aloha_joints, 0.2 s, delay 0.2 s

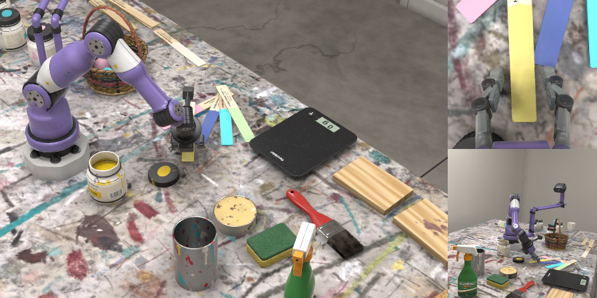R joints 17 39 108 -42 39 94, 301 58 17, -4 56 -83, 100 7 0, 44. Camera 461 -1284 1173, -4 75 -66, 100 6 0
[0.298, 0.672, 1.885, -0.738, 0.677, 1.646, 0.53]

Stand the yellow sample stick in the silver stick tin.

[0.299, 0.671, 1.887, -0.737, 0.675, 1.647, 0.01]
